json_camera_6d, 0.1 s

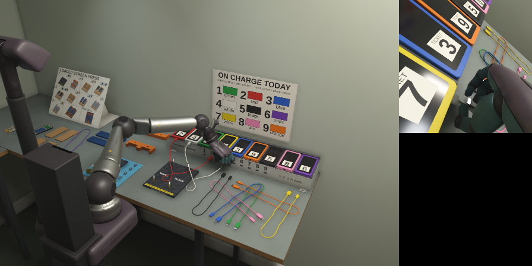R 115 151 1655, 0 87 50, 86 25 -44, 5, tips 18 32 107, 18 62 108, 7 43 74, -10 40 66, -21 39 59. Base. Camera 1802, 0 -87 -49
{"arm": {"position": [0.115, 0.151, 1.655], "rotation": [0.502, -0.434, 0.748, 0.865, 0.249, -0.436], "gripper": 0.005, "thumb": [0.018, 0.032, 0.107], "index": [0.018, 0.062, 0.108], "middle": [0.007, 0.043, 0.074], "ring": [-0.010, 0.040, 0.066], "little": [-0.021, 0.039, 0.059]}, "base": [0.000, 0.000, 0.000]}

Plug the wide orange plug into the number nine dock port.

{"arm": {"position": [0.101, 0.134, 1.615], "rotation": [0.488, -0.428, 0.761, 0.873, 0.243, -0.423], "gripper": 0.005, "thumb": [0.018, 0.032, 0.107], "index": [0.018, 0.061, 0.108], "middle": [0.007, 0.044, 0.073], "ring": [-0.010, 0.040, 0.066], "little": [-0.021, 0.040, 0.059]}, "base": [0.000, 0.000, 0.000]}
